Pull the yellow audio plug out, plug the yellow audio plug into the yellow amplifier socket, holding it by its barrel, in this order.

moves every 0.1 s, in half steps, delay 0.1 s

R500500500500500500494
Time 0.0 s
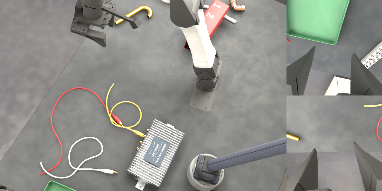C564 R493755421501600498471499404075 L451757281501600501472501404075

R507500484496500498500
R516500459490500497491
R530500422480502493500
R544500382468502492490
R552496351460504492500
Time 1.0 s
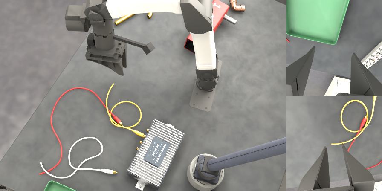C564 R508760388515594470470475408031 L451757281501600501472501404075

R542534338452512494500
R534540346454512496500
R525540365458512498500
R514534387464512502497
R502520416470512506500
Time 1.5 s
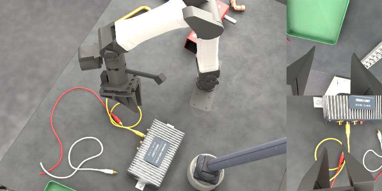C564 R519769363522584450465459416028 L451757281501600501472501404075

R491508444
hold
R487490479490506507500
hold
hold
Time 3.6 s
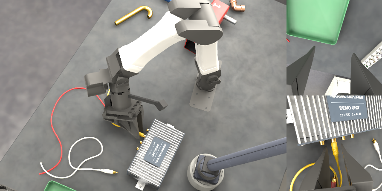C564 R519778350517579441457452423028 L451757281501600501472501404075

hold
hold
R512508495500500494500
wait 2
R480512501502502508500
R450516509503504522500
R421516514506508534500
R387516520508510548500
R332512535512514569500
R292506545514518583500
R350504534505510556500
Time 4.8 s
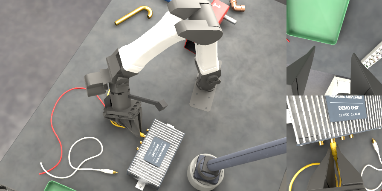C564 R518779350515579440457451424010 L451757281501600501472501404075

R423502518495502522500
R462500506492498506500
R536502492491490480500
R562504491490490470500
R552500493491492474500
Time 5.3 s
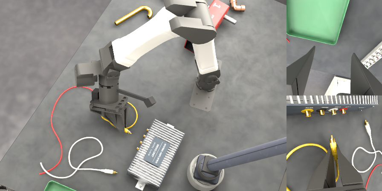C564 R509778353508579439460447426010 L451757281501600501472501404075

hold
hold
hold
hold
hold
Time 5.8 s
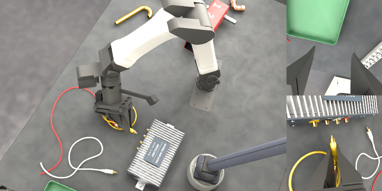C564 R512778352513577437458447426010 L451757281501600501472501404075

R516504495
hold
R516504497
R522504507500498496500
R527504517504500498500
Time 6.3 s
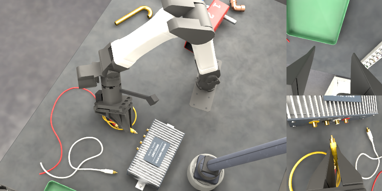C564 R512778352513577437458447426010 L451757281501600501472501404075

R533504526506502500500
R530500531508504504500
R518494529508504508500
R507496526
R503500518506502508500
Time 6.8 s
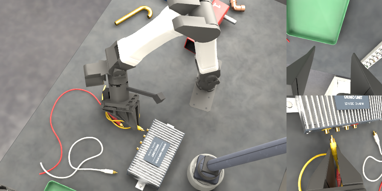C564 R516778356513578439456449426010 L451757281501600501472501404075

hold
hold
R501500510
hold
hold
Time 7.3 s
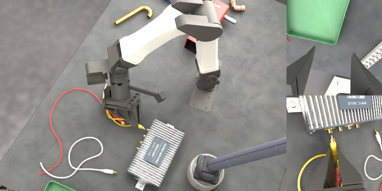C564 R517778356513579440456450425010 L451757281501600501472501404075

hold
R506500504504496502500
R510502499504492500500
R512502497
R512502497
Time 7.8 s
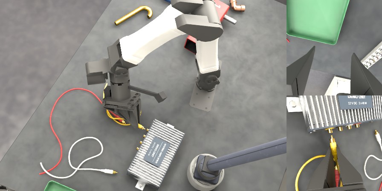C564 R518778356513579440457450425010 L451757281501600501472501404075

R510502497504494500500
R512502497504494498500
R518500497504494494500
R528498497503494490500
R542494496501494482500
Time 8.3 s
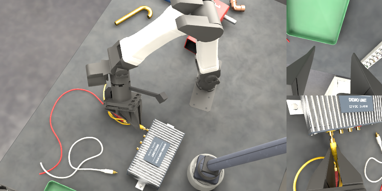C564 R519778356516579441458451423010 L451757281501600501472501404075

R554490495501494476500
R556488495499494474500
hold
hold
R560492489496496468500
R569494482494496462500
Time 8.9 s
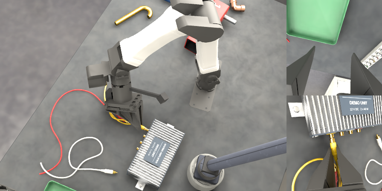C564 R520778355517579441458452423010 L451757280501600501472501404075

R585490480492496452500
R601482479491496444500
R615472478491496438500
R631464475490494428500
R645456473490494418500
R657446472489496410500
R671438469489496402500
R683430469489496394500
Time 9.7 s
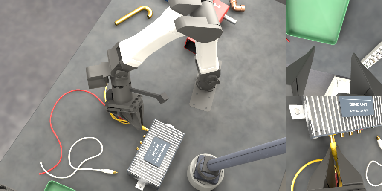C564 R522778355520578441457453423010 L451757281501600501472501404075

R691418466488498386500
R701408466488498378500
R708398463487500370500
R716388463489502362500
R716388459485502363500
R712388457483500367500
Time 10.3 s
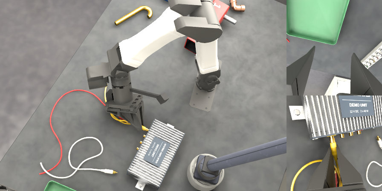C564 R523779355522578441457454423010 L451757281501600501472501404075

R714388461483498367500
R718388465485496367500
hold
hold
R721388467485496365500
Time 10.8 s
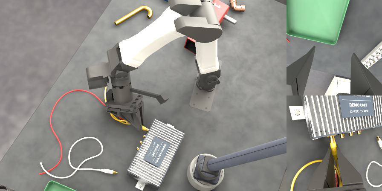C564 R523779355522578441457454423010 L451757281501600501472501404075

R721388467487498362500
R721392467487496364500
R719396467485494367500
R716390463481496367500
R714384459479498365500
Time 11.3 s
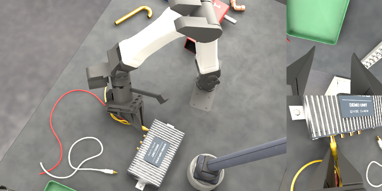C564 R523779355522578441457454423010 L451757281501600501472501404075

R716384461483500363500
R720386463489500358500
R720390465489500360500
R720392465489498362500
hold
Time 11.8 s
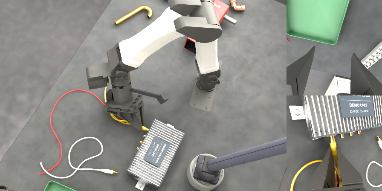C564 R523779355522578441457454423010 L451757281501600501472501404075

hold
R703404468488496374500
R687416470490496386500
R671428473491496398500
R655438474491496408500
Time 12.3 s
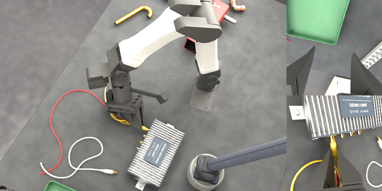C564 R523779355522578441457454423010 L451757281501600501472501404075

R641452477492496420500
R629460479492496428500
R639454477492496424500
R653446476490496414500
R669436473489494404500
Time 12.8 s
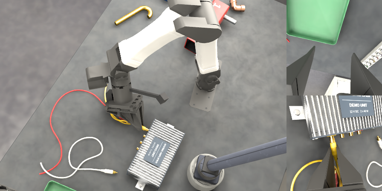C564 R522779355521578441457453423010 L451757281501600501472501404075

R681428473489496396500
R693418470490496386500
R703406470490498376500
R713396467489500368500
R720386465489500360500
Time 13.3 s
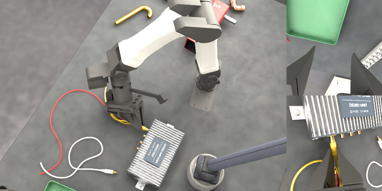C564 R523779355522578441457454423010 L451757281501600501472501404075

R718384463
R716386461485500365500
R718386463485498365500
R723386467485496365500
R723386469
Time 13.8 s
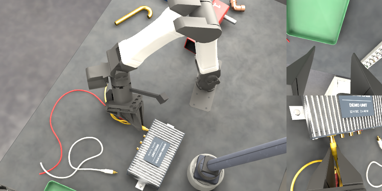C564 R523779355522578441457454423010 L451757281501600501472501404075

hold
R723386469487496364500
hold
hold
R721380467487496366500
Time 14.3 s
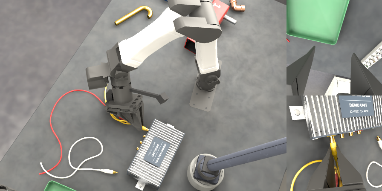C564 R523779355522578441457454423010 L451757281501600501472501404075

R721374467485498371500
R719378467486496375500
R716382465484494377500
R714376461482496375500
R710370459479498373500
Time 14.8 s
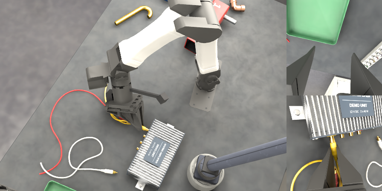C564 R523778355522578441457454422010 L451757281501600501472501404075

R710372463483500371500
R711376467489502368500
R711378469489502370500
R711380469487500372500
hold
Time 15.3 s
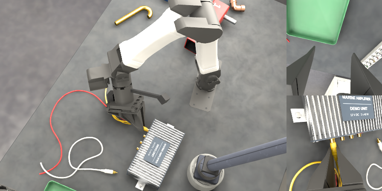C564 R524778354523578441457454422010 L451757281501600501472501404075

hold
hold
hold
R693396472488498386500
R675410473489498398500
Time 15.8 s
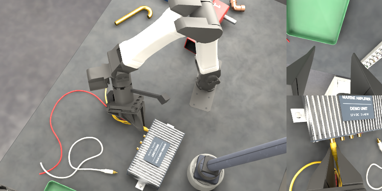C564 R524778354523578441457454422010 L451757281501600501472501404075

R655426476490498412500
R635440477490496426500
R613452480491496438500
R591464485494496452500
R568476489494498464500
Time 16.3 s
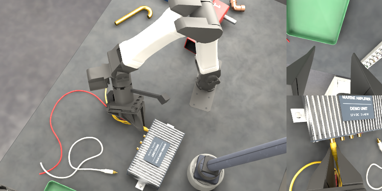C564 R523778354522578441457453423010 L451757281501600501472501404075

R546488494497498476500
R520496497499498490500
R498504500500500502520
R494504500500500504500
R494506500
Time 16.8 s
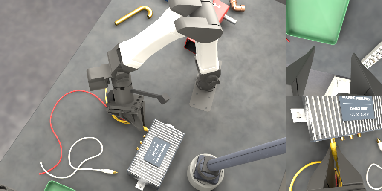C564 R522778354520578441457453423028 L451757281501600501472501404075

R494504500
hold
hold
R498502502
R498492508
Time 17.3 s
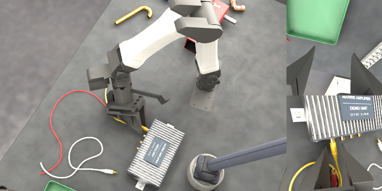C564 R521778354519578441458452423030 L451757281501600501472501404075

R497480518
R498454534
R495426550
R493400562
R497388566
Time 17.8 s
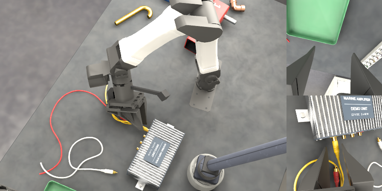C564 R521774358520578440456452424030 L451757280501600501472501404075

R509402560
R520426547
R526452533
hold
hold
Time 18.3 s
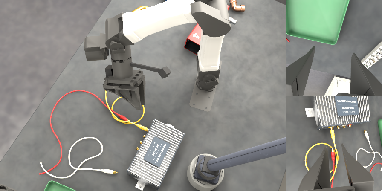C564 R520761366517578440457451424030 L451757281501600501472501404075

hold
R498490508
hold
hold
hold
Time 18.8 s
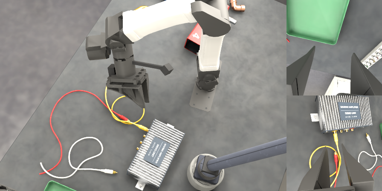C564 R522759367521577440457452423030 L451757281501600501472501404075

hold
hold
hold
hold
hold
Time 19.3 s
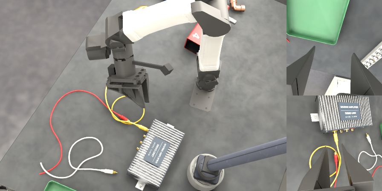C564 R522759367521577440457452423030 L451757280501600501472501404075

done
